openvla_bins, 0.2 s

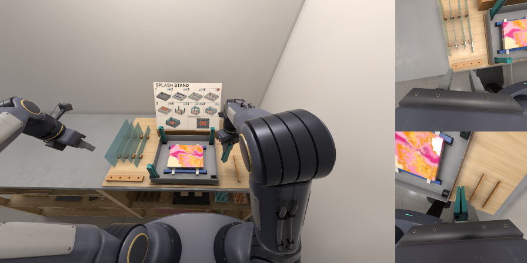R 144 81 632, 4 73 68, 90 -32 30, 24. L -447 61 529, 6 48 88, 97 19 -17, 40. Base. Head 0 47. Camera 731, 0 -68 -73

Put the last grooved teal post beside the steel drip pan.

114 139 114 127 148 149 0 128 128 128 128 128 128 92 128 128 128 128 128
